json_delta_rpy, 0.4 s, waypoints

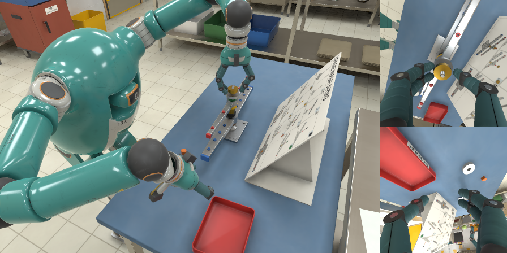R 537 -229 130, 14 55 -82, -91 39 11, 57, tips 0 -38 145, 12 36 146, -12 36 146. L 506 118 183, 1 1 -100, 93 37 2, 37, tips 0 28 145, 12 -26 147, -12 -26 147. Base. Camera 716 -601 663, -35 67 -66, 90 44 -4

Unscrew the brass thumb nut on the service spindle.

{"right": {"position": {"x": 0.1, "y": -0.1, "z": 0.1}, "grip": 0.46, "thumb": {"thumb_x": 0.0, "thumb_y": -0.3, "thumb_z": 0.0}, "index": {"index_x": 0.0, "index_y": 0.4, "index_z": 0.0}, "middle": {"middle_x": 0.0, "middle_y": 0.4, "middle_z": 0.0}}, "left": {"position": {"x": -0.8, "y": -0.9, "z": -0.5}, "rotation": {"roll": 0.1, "pitch": 0.6, "yaw": -55.2}, "thumb": {"thumb_x": 0.0, "thumb_y": -0.5, "thumb_z": 0.0}, "index": {"index_x": 0.0, "index_y": -0.3, "index_z": 0.1}, "middle": {"middle_x": 0.0, "middle_y": -0.1, "middle_z": -0.1}}}
